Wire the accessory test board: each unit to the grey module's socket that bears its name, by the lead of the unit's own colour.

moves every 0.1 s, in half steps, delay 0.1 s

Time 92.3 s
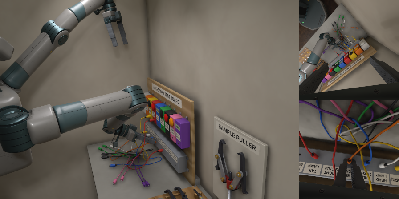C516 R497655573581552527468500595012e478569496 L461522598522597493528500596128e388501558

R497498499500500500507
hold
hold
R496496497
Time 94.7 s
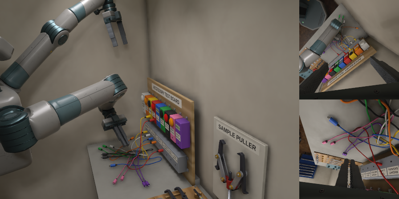C516 R462649542538562431588500548006e458563518 L461522599522597493528500596128e388500557

R483560403511574504500
R482556415513574503500
R483552426514570502500
R483550435514564502515
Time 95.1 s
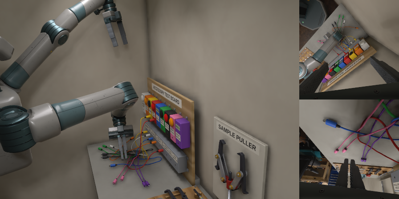C516 R459659527506567426600499507006e471569506 L461522598522597493528500596128e388500557

R488544448512548501500
R490534462507532501500
R492520479
R495510489
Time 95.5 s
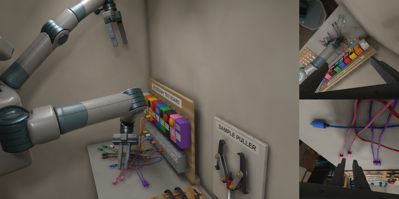C516 R458665520489571430599500484021e478572496 L461522598522597494528500596128e388500557

R496502497500502500500
hold
hold
hold
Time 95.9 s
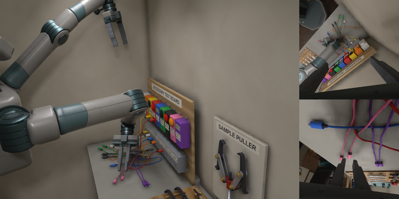C516 R457666520488571430599500483021e479573496 L461522598522597493528500596128e388500557

hold
R499498498
R500506496
R500516491
R498526487499502498500
R498530487
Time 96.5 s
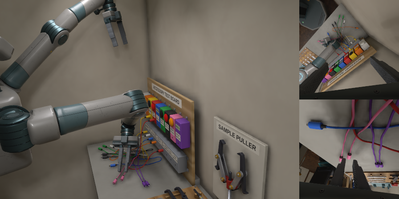C516 R458667519488571430599500483021e479573495 L461522598522597493528500596128e388500557

R498530487
R497524490
R497514495
R498506496502500499500
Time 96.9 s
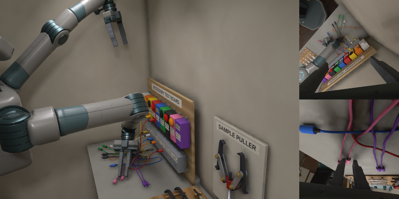C516 R458673517488570430598500482021e479577495 L461522598522597493528500596128e388500557

hold
hold
hold
R498498501500500500478
